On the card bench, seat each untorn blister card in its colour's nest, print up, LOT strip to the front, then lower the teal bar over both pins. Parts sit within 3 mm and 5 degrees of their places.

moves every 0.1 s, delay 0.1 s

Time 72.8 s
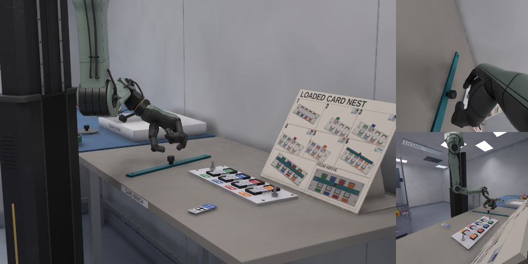C510 R478599720526582449590500544024t522526629i522587630m508553589r487548580e431543647

R500518500
R500514500
R500508500
R500504500
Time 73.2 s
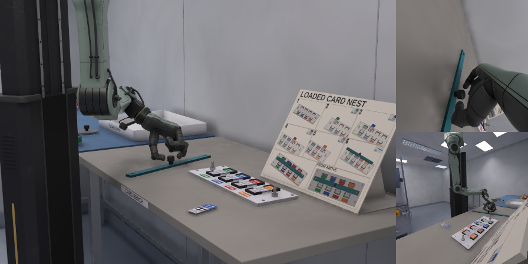C510 R478605720525582448590500544024t522526629i522587630m508553589r487548580e431543648

hold
hold
hold
Rt500503500i500497500
Rt500505500i501495500
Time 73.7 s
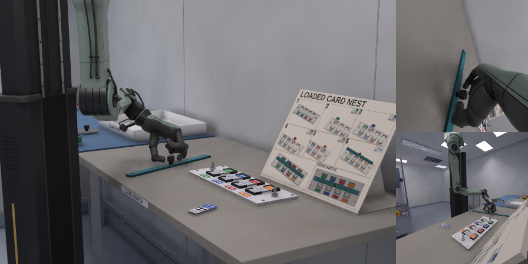C510 R479606720525582449590500544024t522526629i522586630m508553589r487548580e431543648

hold
Rt500503500i501495500
Ri500495500
Rt500502500i500495500
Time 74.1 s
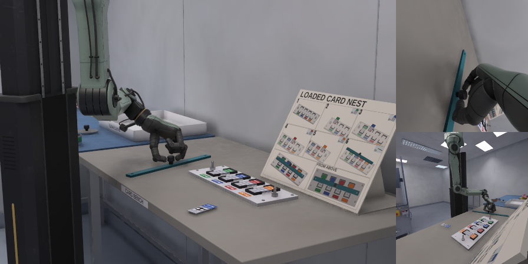C510 R479606720525582449590500544015t522531629i523579630m508553589r487548580e431543648

Rt500502500i500495500
Rt500503500i501495500
Rt500504500i501495500
Rt500504500i500501500
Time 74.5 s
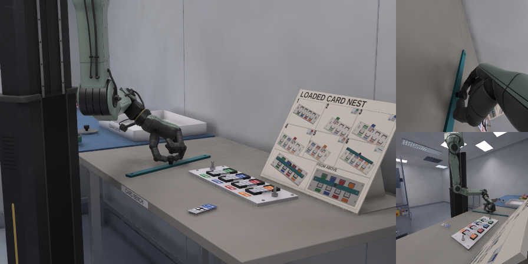C510 R479606720525582449590500544010t522534629i524574631m508553589r487548580e431543648

Rt500500499i500499499
Rt500503498i500496498m500500498r500500498
Rt500505498i501492497m500500496r500500496
Rt500506498
Rt500507498i501492497m500500496r500500496
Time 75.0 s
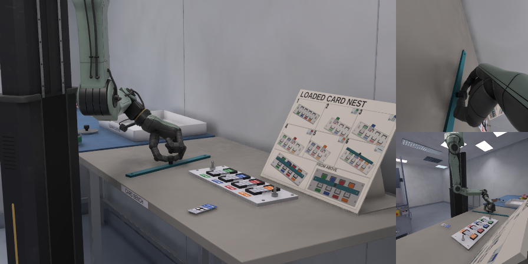C510 R479606720525582449590500544008t522536628i524573630m508553586r487549576e431543648

Rm500500496r500500497
Rm500500496r500500497
Rt501507497m500500496r500501497
hold
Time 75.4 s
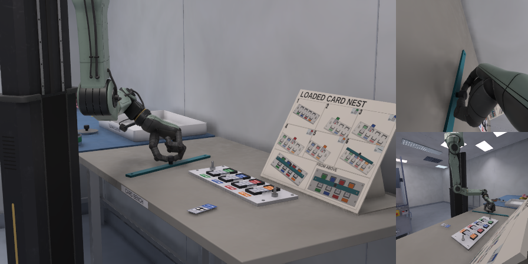C510 R478606720525582449590500544008t522536629i524573630m508553581r487549573e431543648

R500495500m500500496r500501497
R501486500
R508476498500497500500m500501497r500501497
R519468494500493500500
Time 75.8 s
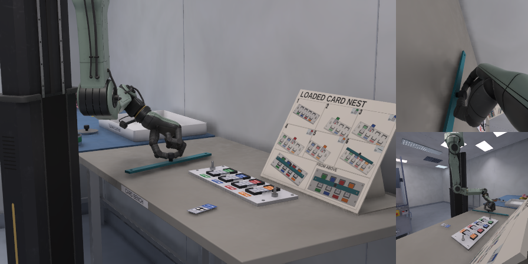C510 R480601720526582449589500546008t523536628i524573631m508553577r487550569e431543646

R531470489500489500500
R541479486500484500500
R545490484500482499500
R543496485500483499500
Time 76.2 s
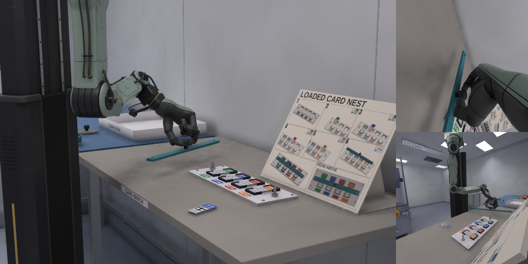C510 R497591715535582456577501564008t523536628i524573631m508554576r487551568e428543636

R539498485500484499500
R535499485500485499500
R531500484500485499500
R526500483501486499500
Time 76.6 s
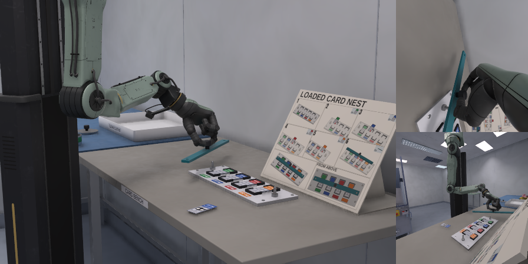C510 R512591710543582463562502578008t523536628i524573631m508554576r487551568e424542633

R522500483501488499500
R518500484501489499500
R515500484500490499500
R514500484500491499500
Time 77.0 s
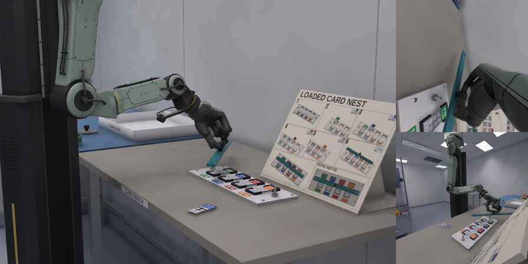C510 R522591702550582474545501589008t523536628i524573631m508554576r487551568e417541632

R513499485500491499500
R511499484500491500500
R509500483500491500500
R508500482500491500500
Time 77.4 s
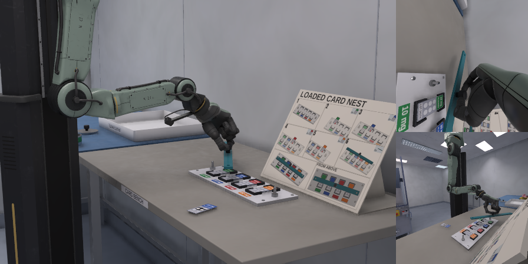C510 R527591695554582481532500595008t523536628i524573631m508554576r487551568e414541635

R508500481500491500500
R508499480499491500500
R507500478499491500500
R506500475500490500500
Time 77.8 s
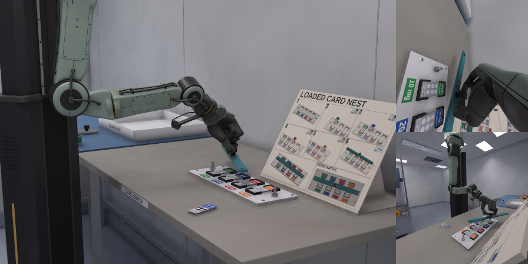C510 R531591687556582489519500598008t523536628i524573631m508554576r487551568e414542639

R505500472500488500500
R505500468499486500500
R504501466499486501500
R505501466499486501500
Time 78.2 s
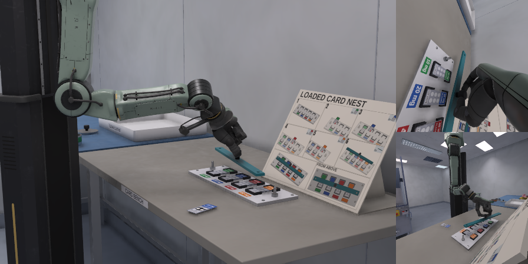C510 R533591674558582501498499600008t523536628i524573631m508554576r487551568e419542644

R504503471499488501500
R503506481499493501500t500506498r500501500
R501508490499497501500
hold
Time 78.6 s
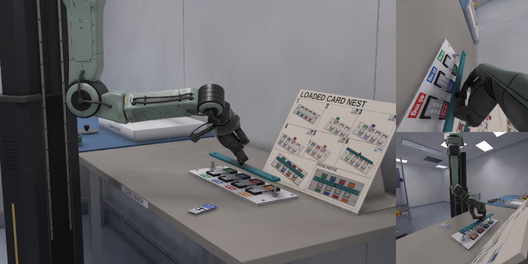C510 R534593665557582509486499599008t523536629i524573631m508554576r487551567e425543645

R499501500
R500500500499500501500
R500500500
hold
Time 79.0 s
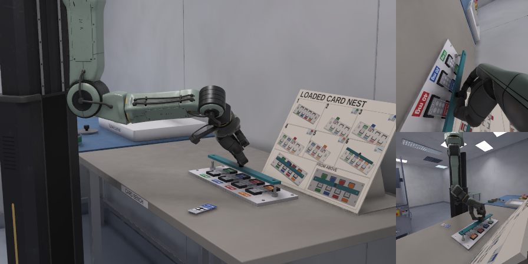C510 R534594665556582508485500599008t523536629i524573631m508554576r486552568e426543645

R500500500500499500500
R500502500500498500500
R500504500500498500500
R499505500
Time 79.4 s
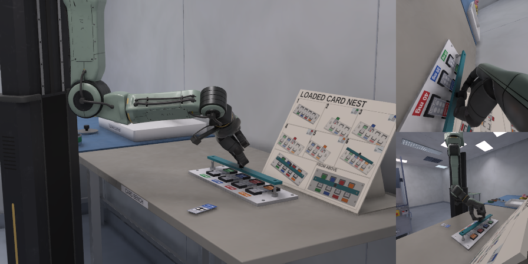C510 R534595665556582509483500599008t523536629i524573631m508554576r486552568e427543645

R499505500
R499505500
R500505500
R500504500
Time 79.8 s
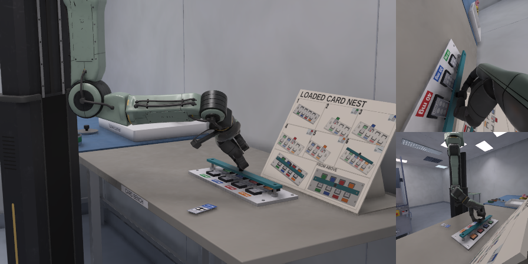C510 R534598665556582510483500599008t523536629i524573631m508554576r486552568e427543645

R500504500
R500505500
R500506500
R499505500
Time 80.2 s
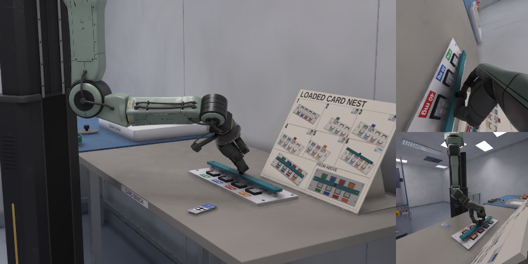C510 R534600665556582510483500599008t523536629i524573631m508554576r486552568e427543644

R499505500
R500505500
hold
hold
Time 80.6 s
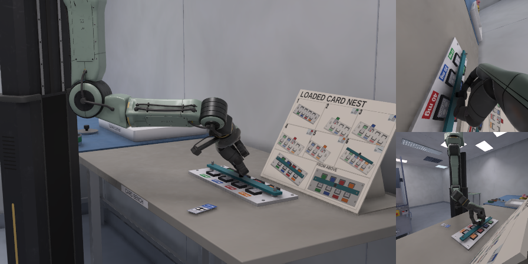C510 R534602665556582510483500599008t523536629i524573631m508554576r486552568e427543644

Rt500504498i501494497
R500500500t500501499i500498499
Rt500499500i500501500
hold
R500500500t500499500
Rt500499500i500501500
Rt500497500i500503500
R500498500t500492502i499509500m500499504r500499503
R500491500t500490501i499511499m500499507r500497507
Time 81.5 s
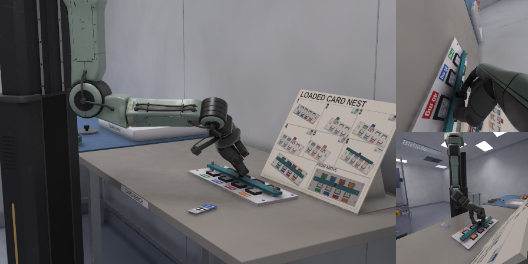C510 R534602665556582510483500599014t523533629i524577631m508554576r486551568e427543644

R501482500500501500500t499490501i498511499m500500507r500497508
R504470501500508500500t496491507i498510505m500500507r500499507
R507461502500515500500t495491512i497509510m500500507r500500505
R508461502500520500500t498495508
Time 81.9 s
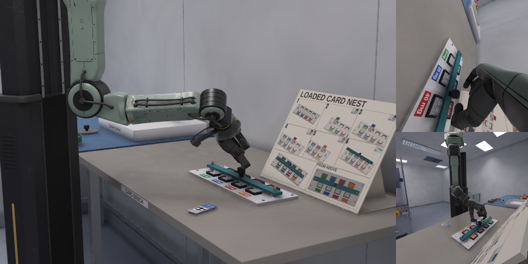C510 R535594665557582507488500599031t521521632i522590632m508553584r487548576e426543645

R509466502500522500500t498499501r500500502
R510470502500522499500t499501499
R510473502500521499500t500501499
R509476502500521499500t502500500
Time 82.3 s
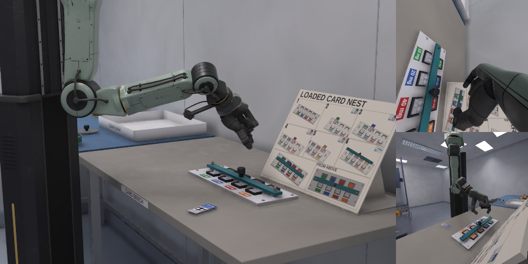C510 R539578665555582488520501598038t518517639i520596640m508553589r487549580e421543644

R509477502500520499500
R507480502500517499500
R506483501500514499500
R505488501501510500500
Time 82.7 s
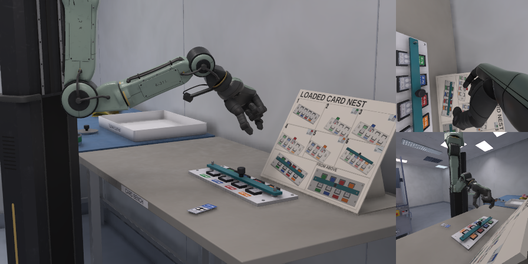C510 R543568665549582471550501587038t520517639i520596640m508553589r487549580e422543643

R503492501501507500500
R501496500
hold
hold
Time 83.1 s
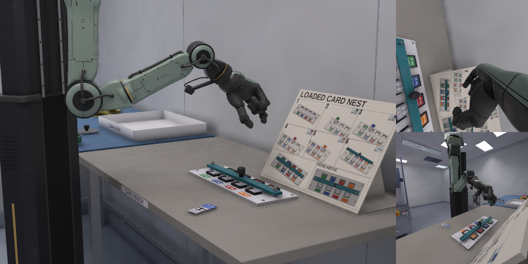C510 R544565665546582467558500582038t520517639i520596640m508553589r487549580e423543642

hold
hold
hold
hold
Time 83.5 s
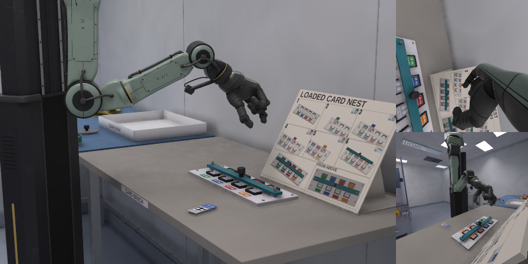C510 R544565665547582467557500582038t520517639i520596640m508553589r487549580e423543642

hold
hold
hold
hold
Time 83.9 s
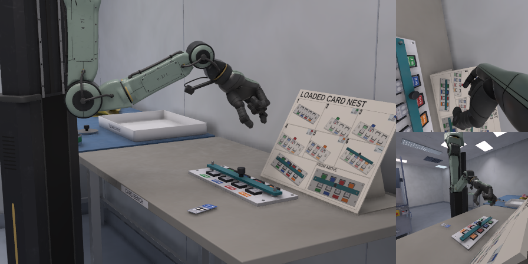C510 R544565665547582467557500582038t520517639i520596640m508553589r487549580e423543642

done
